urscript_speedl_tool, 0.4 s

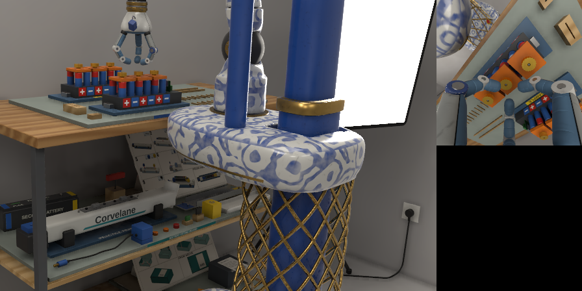R -230 181 1641, 0 100 1, -87 0 49, 32, tips 0 -24 133, 20 12 132, -20 12 132. Base. Camera 1186, 1 24 97, 100 -5 0

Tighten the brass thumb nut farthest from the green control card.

speedl(in_tool([0.085, 0.028, 0.002, -0.01, -0.02, -1.63]), a=5)
rq_move(199)
set_thumb([0.000, 0.000, 0.000])
set_index([0.000, 0.000, 0.000])
set_middle([0.000, 0.000, 0.000])
set_base([0.000, 0.000, 0.000])
